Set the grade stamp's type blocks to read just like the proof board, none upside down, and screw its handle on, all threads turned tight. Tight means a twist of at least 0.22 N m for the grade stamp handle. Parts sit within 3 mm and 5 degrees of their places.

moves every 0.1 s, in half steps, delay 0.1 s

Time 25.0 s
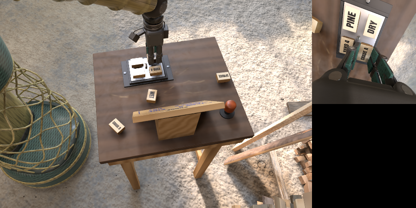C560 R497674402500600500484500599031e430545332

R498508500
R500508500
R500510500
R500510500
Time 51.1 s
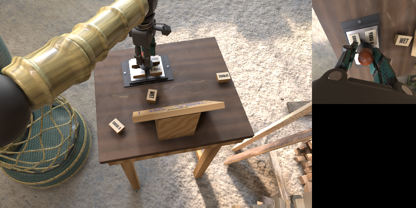C560 R490667395500600500486500401044e438579291

R500498500500398500500e504524492
R500500500500396502500
R500502500500402502500e504524494
R500500500500414500480e504522496
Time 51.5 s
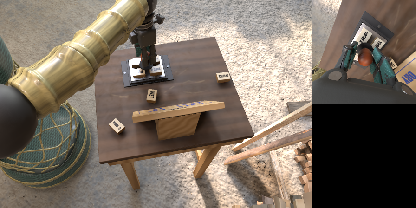C560 R490667395500600500559500420044e438583290

R498500500500442500500
R500498500500474500500
hold
hold
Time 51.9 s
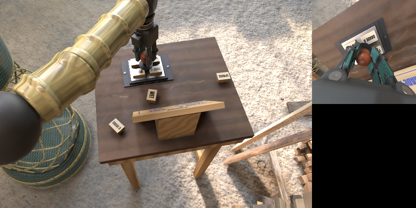C560 R490667395500600500584500445033e438585289

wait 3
R498498502
R498498504
hold
hold
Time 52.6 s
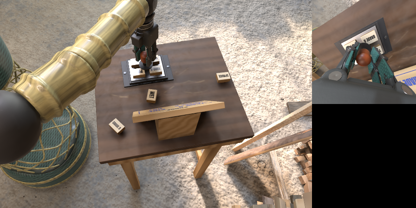C560 R490667395500600500584500445033e439585290

R498498502500544500500e500496502
R500500502502588498500
R498500502502602498500e498480508
R498500504500604500500e498480510
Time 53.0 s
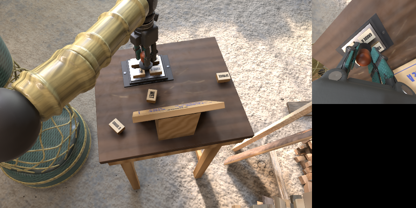C560 R490667395500600500554500416033e438582290

R498500504500604500500e498478512
R496500506500604498500e496476508
R496500506502604498500
R496500506504604500500e494476506
